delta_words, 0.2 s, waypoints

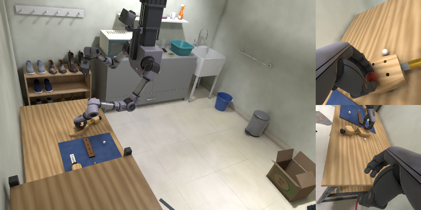R -491 978 1842, 0 100 0, -2 0 -100, 46, tips 15 16 124, 23 78 125, 5 78 125, -11 41 66, -27 38 60. L -390 1139 1304, 0 100 0, 96 0 -27, 17, tips 15 -31 124, 22 -64 125, 5 -62 125, -12 -43 56, -28 -40 51. Base. Camera 1200, 10 54 84, 98 -18 0

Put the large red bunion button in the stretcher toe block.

R right 0 close 1t500499500i500500499m500500500r500500500l500500500 L down 3 close 15t501491497i500506498m500504498r500500500l500501501 B500500500
